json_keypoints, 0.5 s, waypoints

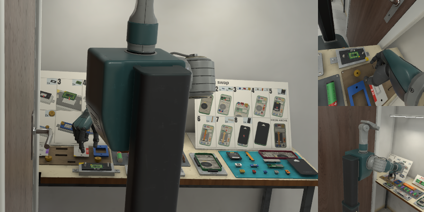R 586 -33 57, -10 -10 -99, -53 85 -4, 31, tips 16 15 124, 16 79 125, 6 44 74, -10 40 65, -22 39 59. Base. Camera -1098 444 768, 88 -39 -29, -38 -92 9
{"arm": {"points": [597.4, -20.2, 175.8, 599.1, -54.3, 58.0, 572.3, -11.1, 56.1], "thumb": [15.7, 15.2, 124.4], "index": [15.6, 78.7, 125.4], "middle": [6.1, 43.5, 73.8], "ring": [-9.8, 40.1, 65.3], "little": [-21.5, 38.8, 59.1]}, "base": [0.0, 0.0, 0.000]}

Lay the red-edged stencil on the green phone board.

{"arm": {"points": [658.5, -29.8, 171.5, 649.2, -57.2, 51.4, 657.5, 1.4, 51.9], "thumb": [14.9, 9.6, 124.0], "index": [15.0, 83.9, 125.2], "middle": [6.1, 43.6, 74.2], "ring": [-9.8, 40.4, 66.0], "little": [-21.5, 39.2, 59.8]}, "base": [-0.1, 0.0, 0.000]}
